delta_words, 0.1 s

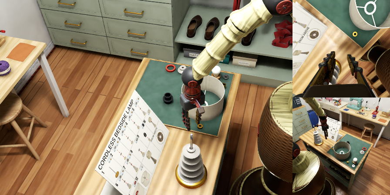R 90 1205 910, 1 100 -1, 93 0 37, 38. Base. Camera 1383, -7 75 66, 100 9 0

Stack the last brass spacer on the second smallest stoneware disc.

R right 21 down 41 away 47 tipaway 1 cw 8 open 1 B500500500
